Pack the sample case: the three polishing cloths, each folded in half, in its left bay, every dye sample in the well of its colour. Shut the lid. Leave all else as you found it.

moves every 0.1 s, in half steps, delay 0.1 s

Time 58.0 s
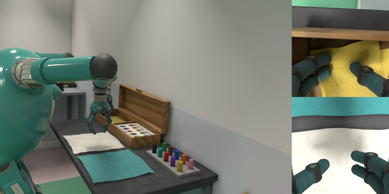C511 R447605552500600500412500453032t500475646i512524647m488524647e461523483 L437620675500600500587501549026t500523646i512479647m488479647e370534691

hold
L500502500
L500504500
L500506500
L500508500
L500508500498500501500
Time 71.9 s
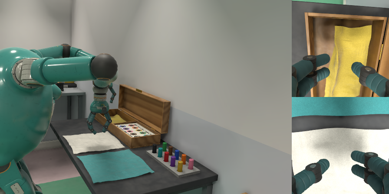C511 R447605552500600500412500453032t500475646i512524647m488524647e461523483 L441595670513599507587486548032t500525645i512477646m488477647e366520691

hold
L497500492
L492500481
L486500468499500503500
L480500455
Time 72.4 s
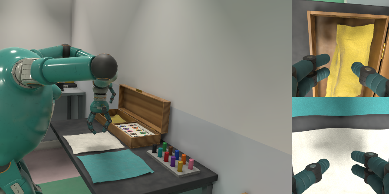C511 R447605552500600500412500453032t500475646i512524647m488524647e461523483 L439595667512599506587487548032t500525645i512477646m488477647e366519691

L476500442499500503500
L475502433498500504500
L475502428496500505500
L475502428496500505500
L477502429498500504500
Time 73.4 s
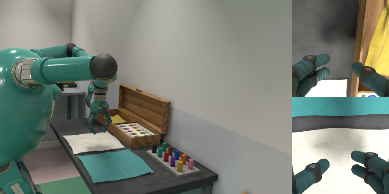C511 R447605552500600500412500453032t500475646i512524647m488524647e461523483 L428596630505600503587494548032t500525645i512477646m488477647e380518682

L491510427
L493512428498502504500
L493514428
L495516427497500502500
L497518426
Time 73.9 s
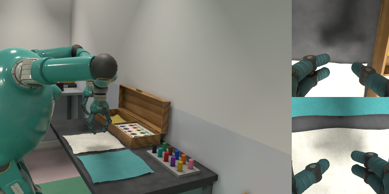C511 R447605552500600500412500453032t500475646i512524647m488524647e461523483 L426599610502600502588497548031t500525645i512477646m488477647e392521671

L498520427498500501500e544512447
L501520435499502503500e536510450
L501516447e529512457
L502510463498500501500e519510471
L501510476e512510482
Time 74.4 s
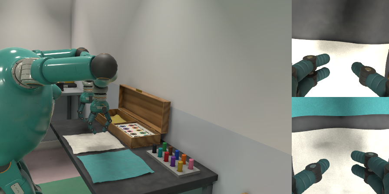C511 R447605552500600500412500453032t500475646i512524647m488524647e461523483 L426604593500600501588499547031t500525645i512477646m488477647e401524659

L502504489e505502492
hold
hold
L498500501
hold
R500506500 L500506500
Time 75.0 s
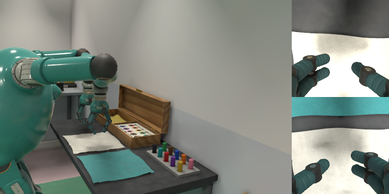C511 R447605552500600500412500453032t500475646i512524647m488524647e461523483 L426605591500600500588500547031t500525645i512477646m488477647e402524658

R500512500 L500512500
R500522500 L500522500
R500530500 L502530499
R499538498 L502536499498500501500
R500540500 L502538499
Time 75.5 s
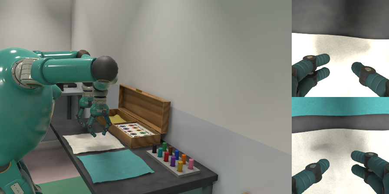C511 R447610552500600500412500453032t500475646i512524647m488524647e462527484 L426610591500600500588500547031t500525645i512477646m488477647e403529657

R500542500 L503540501
R500542500498500501500 L500540500
R500538500 L500538500
R500532500 L500534500
R499524498 L502524499
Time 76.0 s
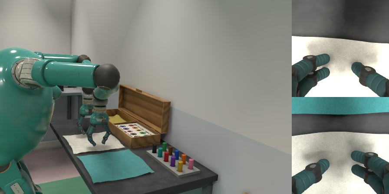C511 R447621552499600499412499452032t500475646i512524647m488524647e463533486 L427621591500600500588501547031t500525645i512477646m488477647e403536656

R499516498 L500516500
R500508500 L500508500
R500504500
hold
Li500499500m500499500
hold
R500504500 L500504500
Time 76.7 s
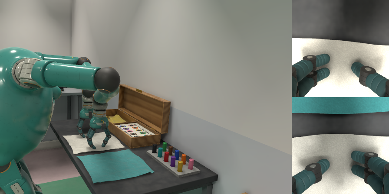C511 R447624552499600499412499453032t500475645i512524647m488524647e464534486 L427624591500600500588500547032t500525645i512476646m488476647e404537656

R500506500 L500506500
Rt500499500 Lm500499500
L500506500
Lt500500501i500499501
hold
Rt500503500i500496500m500496500 Lt500497500i500503500m500503500
Rt500504500i500495500m500495500 Lt500495500i500505500m500504500
Lm500505500
Rt500499500i500499500m500495500 L500508500499500503500t500499500m500505500
R500506500501500502500t500499500m500495500 Li500501500m500505500
Rm500495500 Lm500505500
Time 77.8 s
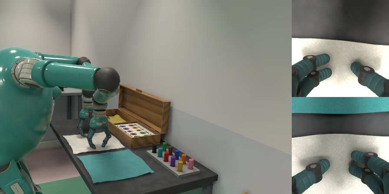C511 R447624552499600499412499453029t500475645i512523647m488518647e464535486 L427623591500600500588501548028t500524646i512477647m488481647e404537656

Rm500495500 Lm500505500
Rm500495500 Lm500505500
Rm500495500 Lm500505500
Rm500494500 Lm500505500
Rm500498499 Lm500505500
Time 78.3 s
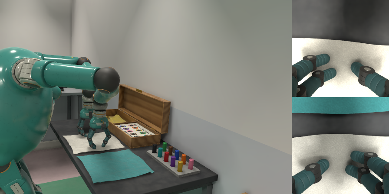C511 R446624552499600500412499453027t500474645i512523647m488514647e463535486 L427624591500600500588500548025t500524646i512476647m488488647e404537656

Rt500510497i500492498m500492497 Lm500505500
Rt500520493i500485495m500485493 Lm500506500
Rt500526489i500480492m500481491 Lt500495499i500503499m500504498
Rt500519492i500482494m500485493 Lt500485495i500511497m500511495
Rt500511496i500489497m500490497 Lt500476490i500518494m500518491
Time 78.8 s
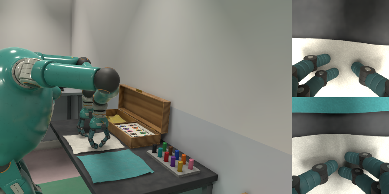C511 R446625552499600500412499453000t500494638i512507641m488500641e464535486 L427624591500600500588501547022t500524645i512479646m488492647e404537656

Rt500489507i500509506m500507505 Lt500475489i500518493m500517491
Rt500492507i500506506m500504505 Lt500484493i500515495m500512494
Rt500494505i500504504 Lt500489496m500510496
Rt500500502i500500502m500499502 Li500508498m500510496
Rt500502501i500498501m500497501 Lt500489495i500509497m500511495
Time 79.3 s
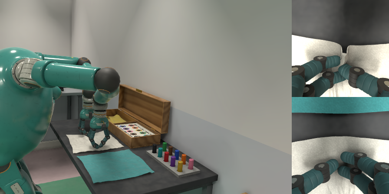C511 R447624552499600500412499453000t500489645i512508645m488503646e463535486 L427624591499600500588501547000t500506640i512493642m488503642e404538656

R500500500t500503501i500497501 L500500500t500488495m500512495
Rt500504500i500496500 Li500510496m500513494
Rt500505500i500495500 Lt500487494
Rt500505500i500495500 Lt500487493i500511495m500514492
Rt500506500i500495500 Li500512495
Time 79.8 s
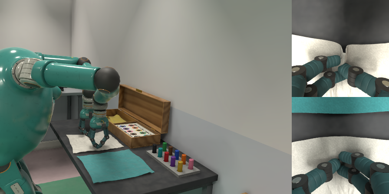C511 R447624552499600500412499453000t500492646i512504647m488502647e463534486 L427624591499600499588501547000t500505641i512493643m488504644e404537656

Rt500506499 Lt500486493
Rt500511494i500491496m500491496
Rt500520488i500483491m500483491
Rt500525484i500479488m500479488
Ri500481489
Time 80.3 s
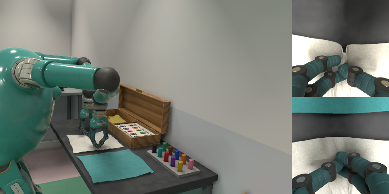C511 R447624552499600500412499453000t500498644i512500646m488501647e463535486 L427624591499600499588501547000t500505641i512494644m488504643e404537656

Rt500522486
hold
hold
hold
Li500512494
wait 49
Rt500515490i500489493m500487492 Lt500491495i500508497m500508496
R502504499499500498500t500493499i500509500m500508499 L499502503t500508501i500492501m500487502
Rt500471502i500527502m500528502 Lt500522504i500476503m500467503
Rt500466502i500533501m500533501 Lt500528505i500471503m500463503
Rt500471502i500533501m500533501 Lt500526503i500472502m500467502
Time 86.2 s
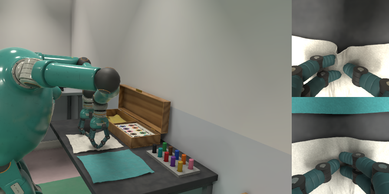C511 R447624552499600499412499453021t500479645i512517646m488517646e464535486 L427624591499600499588501547023t500521644i512479645m488483646e403537656

Rt500479500i500529498m500529498 Lt500520501i500477500m500472499
Rt500484500i500524498m500524498 Lt500519501i500482500m500476499
Rt500486500i500517499m500517498 Lt500514500i500488499m500481499
Ri500501501m500501501 Lt500512500i500494500m500484500
Ri500492502m500492502 Lt500504501i500496500m500494501
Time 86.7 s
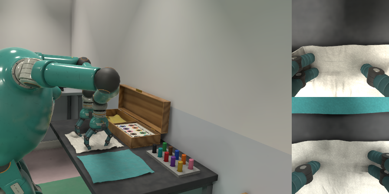C511 R447624552499600499412499453072t500459645i512548645m488548645e464535486 L427624591499600499588501547070t500540645i512454646m488454645e403537656

Ri500489502m500489502 Lt500489500i500508501m500512501
Rt500509500i500492501m500493501 Lt500478496i500516499m500523499
Rt500522497i500486499m500487499 Lt500469492i500524497m500528496
Rt500531493i500478497m500481497 Lt500477493i500522497m500521496
Rt500525493i500477497m500479497 Lt500511504i500503501m500497502
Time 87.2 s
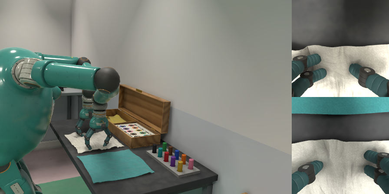C511 R447624552499600499412498453041t500476642i512535646m488533646e464535486 L427624591499600500588501547020t500513639i512473644m488479643e403538656

Rt500514497 Lt500525507i500490503m500484504
Rt500503502i500493500m500492500 Lt500523505i500487503
Rt500498504i500498501m500498501 Lt500516502i500488502m500488501
Rt500497504i500501502 Lt500514501i500490501m500491500
Ri500501501m500500501 Lt500511501
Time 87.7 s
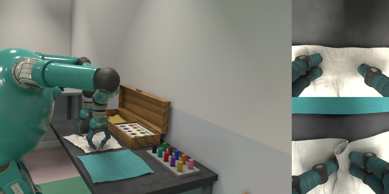C511 R447624552499600499412499453017t500486643i512520645m488520645e464535486 L427624591499600499588501547054t500536645i512465647m488463647e403537656

Rt500499501i500501501 Li500491500m500498500
Rt500499501m500500501 Lt500507500m500502500
Rt500498501i500502501m500501501
Li500497500
Li500499500
Rt500499501 L501504502500500500500t500504501
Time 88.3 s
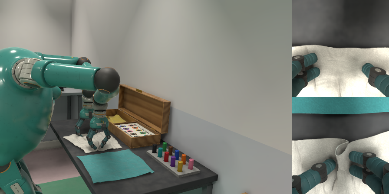C511 R447624552499600499412499453020t500484645i512520645m488520645e464535486 L427624591499600499588501547063t500540645i512459646m488462647e404537656

Ri500502501m500502501 Li500500501m500502500
Rt500499501 Lt500503501i500501501
Rt500493502i500507502m500507502 L504502502
R497506499t500476503i500521503m500521503 L504500502t500502501i500502500
Rt500465502i500534502m500534502 L501494502i500503500
R495508496t500466501i500535500m500534500 L501486502
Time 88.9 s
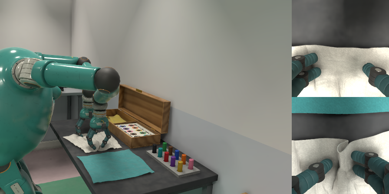C511 R447624552500600500412500453047t500468647i512531648m488533648e464535486 L427623591499600500588501547063t500542646i512461647m488463647e403537656

R494510494t500466496i500534497m500532497 L500480500t500498500i500502500
R490510492t500475495i500531496m500527496 L500476500t500496499
Rt500478495i500526496m500515497 L499472498
R499504498t500485496i500508498m500499500 L502472499
Rt500493498i500496501m500493502 L503474501
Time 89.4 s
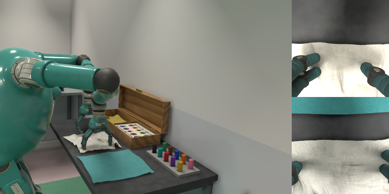C511 R446625551499600499412499453121t500430643i512569644m488566645e463535486 L427617591499600499588501547059t500539645i512462647m488463647e403533657

R497502499t500506502i500490502m500492502 L500474500
R497502499t500511503i500494502 L500474500
Rt500518504i500491503m500490502 L500474500
R499502498t500525503i500485503m500484502 L500478500
R496504498t500534501i500477503m500477502 L500480500
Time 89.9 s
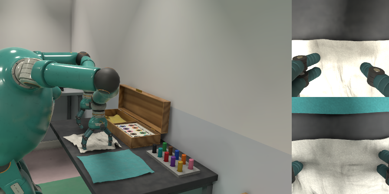C511 R445624551500600500412499452101t500441645i512560647m488557647e463535486 L427610591499600499588501547058t500538645i512462647m488463647e402529658

R495506496t500531499i500478501m500480501 L500486500
Rt500522499 L500490500
Rt500507499i500489500m500493500
R501508497t500499500i500493500m500497500 L503498501
Rt500496500i500496499m500498499
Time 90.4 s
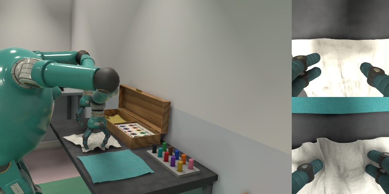C511 R444624551499600499412499453063t500465645i512547648m488543648e463535485 L427607591499600499588501547058t500538645i512462647m488463647e402527658

R501508497t500502499i500490498m500492498
R501508497t500501500i500492499m500494499
R501506497
R499502496
R501494497
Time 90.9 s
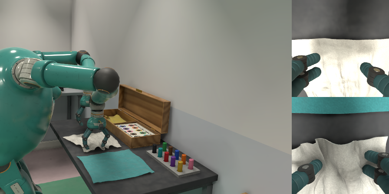C511 R444624550499600500412499452059t500464645i512542646m488539646e463535485 L427607591499600499588501547058t500538645i512462647m488463647e402527658

R501480497
R500466500t500496500i500497500
R500458500t500488500i500507500m500508500
R498456501t500480500i500515500m500517500
R500458500t500480500i500519500m500520500
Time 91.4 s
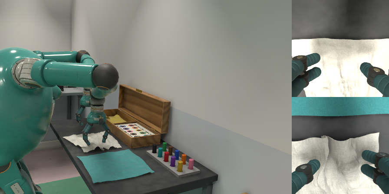C511 R444615550499600500412499453074t500454646i512545647m488544647e462530483 L427607591499600499588501547058t500538645i512462647m488463647e402527658

R500460500i500513500m500514500
R500466500
R500476500
R500488500
hold
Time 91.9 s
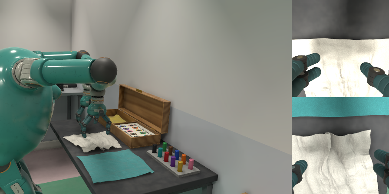C511 R444607550499600499412499453100t500441646i512557647m488558647e461526481 L427607591499600499588501547058t500538645i512462647m488463647e402527658

R500500500
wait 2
E490502
E466507
E433513
E400520
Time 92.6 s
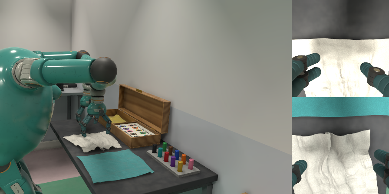C511 R444607550499600499412499453100t500441645i512558647m488558647e461526482 L427607591499600499588501547058t500538645i512462647m488463647e402527658

E374525
E361528
E360528
E374525
E399520
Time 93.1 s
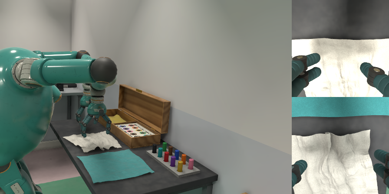C511 R444607550499600499412499453100t500441645i512558647m488558647e461526482 L427607591499600499588501547058t500538645i512462647m488463647e402527658

E435513
hold
hold
hold
hold
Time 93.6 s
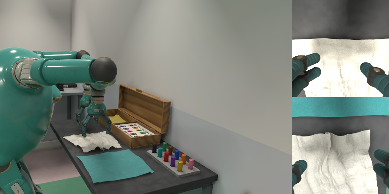C511 R444607550499600499412499453100t500441645i512558647m488558647e461526482 L427607591499600499588501547058t500538645i512462647m488463647e402527658

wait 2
R500502500t500503500i500499500m500499500 L500502500
R502504500t500512500i500490500m500491500 L500504500
R504508502t500513500i500488500m500489500 L500508498
R506510502t500509500i500488500m500489500e502498504 L500510498
R508512504500498500500t500504500i500488500m500489500 L500512496
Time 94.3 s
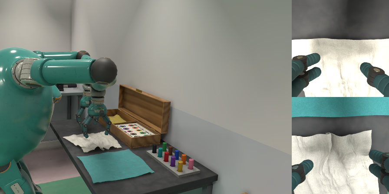C511 R445609550499600499412499453077t500453646i512547647m488548647e461526482 L427609591499600499588501547058t500538645i512462647m488463647e402528658

R508514504t500503500i500488500m500489500 L500514496
R508516504500498500500t500504500i500495500m500490500 L500516496
R508516504t500507500i500495500m500495500 L500516496
R508514504500498500500t500508500m500496500 L500516496500498500500
R508514504t500504499i500493499m500493499 L500516498
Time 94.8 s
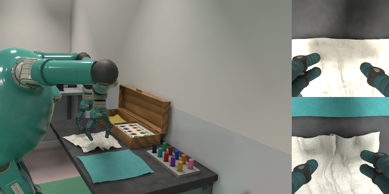C511 R447613551499600499413499451059t500460646i512536647m488536647e462528483 L427613590499600499588501548058t500538645i512462647m488463647e403531657

R510514503502498500500t500502500i500499500m500499500 L500516498
R510516503t500507499i500496499m500496499 L500514496
R508516504500498500500t500502500i500502500m500502500 L500514496
R508514504 L500516496
R508512504500498500500 L500514498
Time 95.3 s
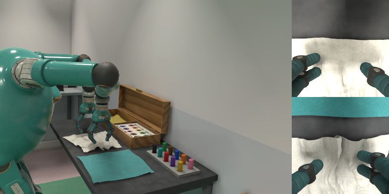C511 R449617552499600500414499450052t500465645i512534646m488534646e463530484 L427617589499600500588501548058t500538645i512462647m488463647e404534655

R506510502 L500510498
R504508502 L500508498
R504506500 L500506498
hold
hold
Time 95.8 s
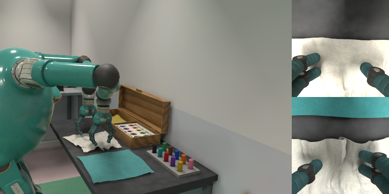C511 R451619553499600500414499449053t500464645i512535646m488535646e463531485 L427619589499600499588501548058t500538645i512462647m488463647e404535655

hold
R498506500 L500506500
R500514500 L500512500
R500522500 L500520500
R500522500 L500522500
R500520502 L500520500e502506496
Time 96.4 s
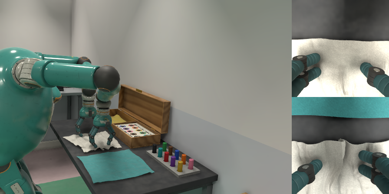C511 R450623552499600500414499449053t500464645i512535646m488535646e463534486 L427623589499600500588501548058t500538645i512462647m488463647e404538654

R500516502 L500514500
R500510500 L500508500
Li500501500
Ri500501501 Li500501500
Lm500499500
Rt500504501i500497501m500496501 Lt500496500i500505500m500504500
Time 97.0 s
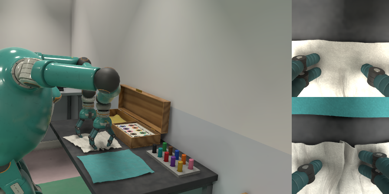C511 R450624553499600499414499449053t500464645i512534646m488534646e464535486 L427624589499600500588501548058t500538645i512462647m488464647e405537654

Ri500496501 L502508500498498502500t500495500m500505500
R500508500t500505500m500495500
Rt500506500i500495500m500495500 L500508500498500502500i500505500m500505500
Lt500500501i500505500m500505500
Rm500495500 Lm500505500
Rt500506500i500499500 Li500505500m500505500
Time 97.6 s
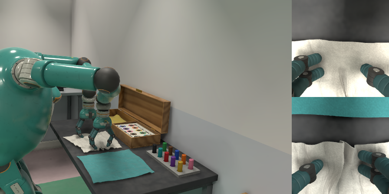C511 R450624553499600499414499449051t500466646i512534647m488534647e464535486 L427624589499600499587501549053t500538645i512466647m488470647e404538654

Rt500506499 L500510500i500505500m500505500
Rm500499500 Li500505500m500505500
R500510500500500500500t500506499i500499500 Lm500505500
Rt500505500 Li500506500m500506500
Rt500505500 Lm500505500
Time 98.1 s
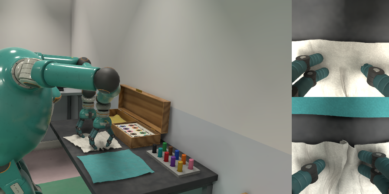C511 R450624553499600499414499449048t500469646i512534646m488534647e464535486 L427624588499600499587501549049t500538646i512467647m488477647e404537654

Rt500505500i500500501m500499500 Li500501500m500505500
R500510500t500506500m500499500 Lm500506500
Lm500506500
Rt500506499 Lm500506500
Rt500507499m500499500 Lm500506500
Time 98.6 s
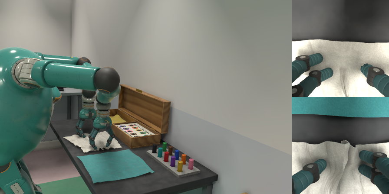C511 R451624553500600499414499449047t500471646i512535647m488535647e464535486 L427623588499600499587501549047t500538646i512467647m488482647e404537654

Lm500502499
Rt500506500 Lt500488498i500509498m500509496
Rt500506500 Lt500478495i500516496m500516493
Lt500472492i500521494m500520492
R498512498t500507499i500499500 Lt500474492i500517495m500516494
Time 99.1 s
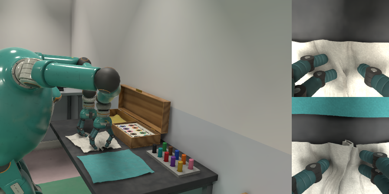C511 R451624553500600499414499449043t500475646i512536647m488535647e464535486 L427624589499600499587501549017t500523642i512481644m488497642e404538654

Rt500507499i500499500 Lt500482494i500513497m500513496
L502502502t500489497i500511498m500512497
Rt500507499 Lt500488497
Rt500507499 Lt500487495i500507498m500514495
Lt500486494i500507498m500515494
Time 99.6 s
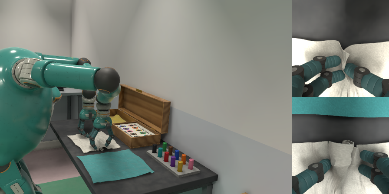C511 R451624553500600500414500449040t500479646i512536646m488534647e464535486 L427624588498600498587502548000t500514642i512493642m488501643e404538654

Rt500506499 Lt500485494i500508498m500516494
Rt500506499
Lt500484493m500517493
R498510498t500506500 Lt500483492i500507497m500517492
R498508498 Li500508497
Rt500506500
Rt500507499i500499500 Lt500482492
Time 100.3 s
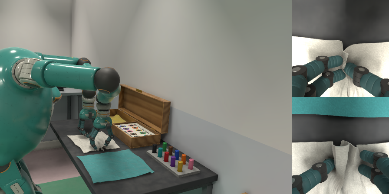C511 R451624553500600500414500449035t500484646i512537647m488534647e464535486 L427624588498600498587502548000t500514643i512496642m488501644e404538654

Rt500507499i500499500
Rt500508499
Rt500507499i500499500
Rt500508499 Lt500482491
Rt500508499 Li500508496
